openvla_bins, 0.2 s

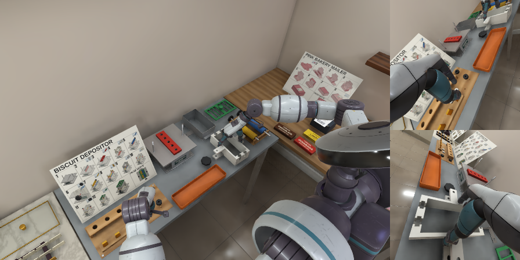R 198 72 1498, -3 69 73, -96 17 -20, 74, tips 22 -7 153, 22 121 154, 9 54 81. L -193 336 1128, -4 68 73, 6 73 -68, 11, tips 21 -36 153, 23 -80 155, 9 -54 93. Base. Camera 2052, 4 -68 -73

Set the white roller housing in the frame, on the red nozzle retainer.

129 105 104 128 128 128 127 128 128 128 128 128 128 128 129 127 128 128 128 128 128 128 24 128 128 128 128 128 128 128 128 128 128 128 128
